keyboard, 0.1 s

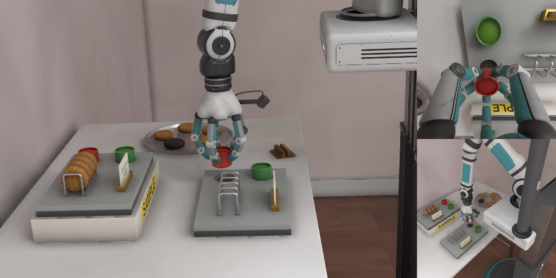R -1 534 1480, -1 100 0, -85 0 -53, 41, tips 0 -28 147, 27 -9 146, 17 23 146, -17 23 146, -27 -9 146. Base. Camera 617, -2 32 95, 100 6 0

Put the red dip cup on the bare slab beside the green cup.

> d1 x14
